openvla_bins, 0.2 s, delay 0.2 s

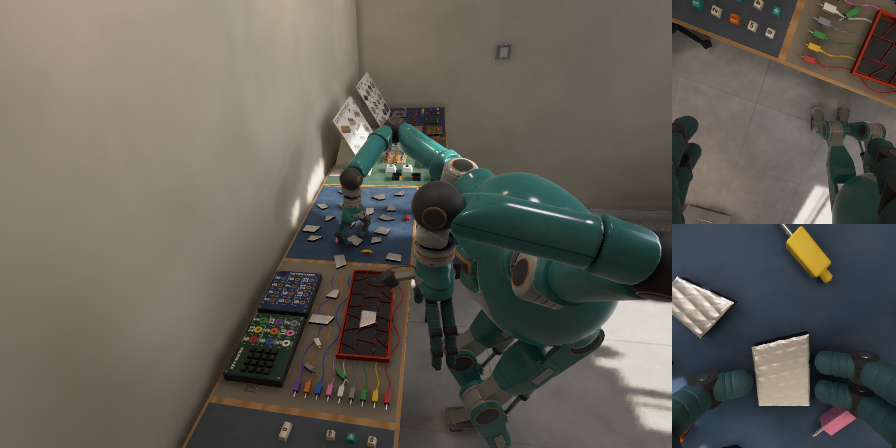R 65 58 1399, 7 86 51, -77 38 -52, 42, tips 0 -30 129, 12 29 131, -12 29 131. L 162 174 692, 8 85 52, -9 -51 85, 126, tips 0 75 145, 12 -74 147, -12 -74 147. Base. Camera 786, -8 -85 -52

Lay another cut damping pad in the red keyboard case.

128 128 128 128 128 128 62 128 130 128 128 126 128 128 126 128 128 128 128 128 128 128 255 128 128 128 128 128 128 128 128 128 128 128 128
